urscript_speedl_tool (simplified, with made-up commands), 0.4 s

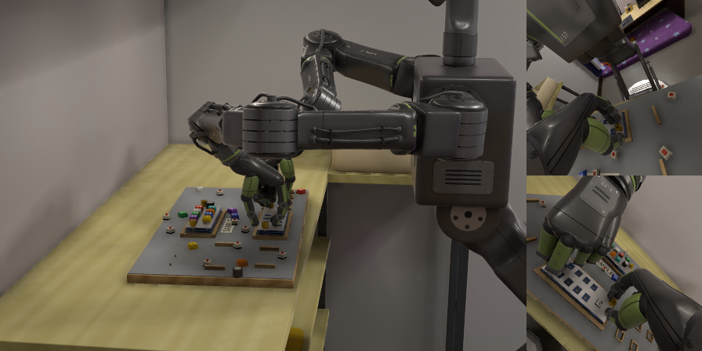R 20 526 1778, 1 100 0, -100 1 -7, 19, tips 14 30 124, 24 60 123, 6 69 126, -10 40 60, -22 40 55. L 1 525 1647, 0 100 0, -98 0 -20, 23, tips 15 -28 124, 24 -66 125, 6 -67 124, -10 -40 60, -22 -40 54. Base. Camera 581, 0 26 97, 100 0 0

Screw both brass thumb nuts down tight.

right: speedl(in_tool([-0.003, -0.003, 0.001, 0.00, -0.02, -1.52]), a=5)
right: rq_move(195)
right: set_thumb([0.001, -0.003, 0.001])
right: set_index([-0.002, -0.013, 0.001])
right: set_middle([0.000, -0.005, 0.000])
right: set_ring([0.000, 0.000, 0.005])
right: set_little([-0.001, 0.000, 0.004])
left: speedl(in_tool([0.001, 0.003, 0.000, -0.01, 0.00, -1.49]), a=5)
left: rq_move(195)
left: set_thumb([0.000, 0.000, 0.000])
left: set_index([0.000, 0.000, 0.000])
left: set_middle([0.000, 0.009, 0.003])
left: set_ring([0.000, 0.001, 0.006])
left: set_little([0.001, 0.002, 0.007])
set_base([0.000, 0.000, 0.000])
